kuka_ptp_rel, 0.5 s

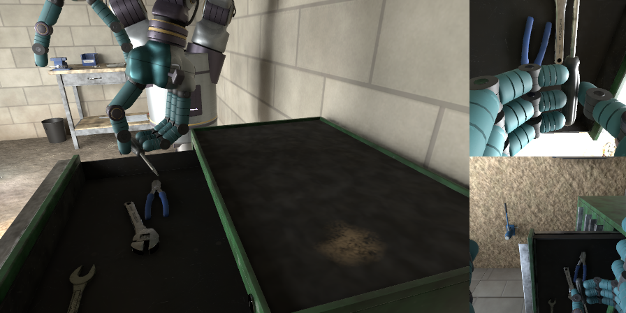R joints 2 10 -2 118 -25 53 -78, 534 -299 337, 0 0 -100, 0 100 0, 202, tips 0 -119 232, 37 116 235, 0 116 235, -37 116 235. L joints -15 60 3 76 -12 41 130, 803 -149 149, 8 -28 -96, 24 -93 29, 13, tips 0 54 235, 37 13 214, 0 13 214, -37 13 214. Torso joints 199. Camera 1471 -111 395, -89 23 -40, 26 97 -1

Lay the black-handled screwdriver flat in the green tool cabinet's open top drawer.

R: PTP_REL {A1 -0.05, A2 0.07, A3 0.02, A4 -0.03, A5 -0.04, A6 0.00, A7 0.11}
L: PTP_REL {A1 -4.44, A2 6.32, A3 0.58, A4 -0.87, A5 -0.32, A6 -3.27, A7 -1.99}
L: GRIP(0.0)
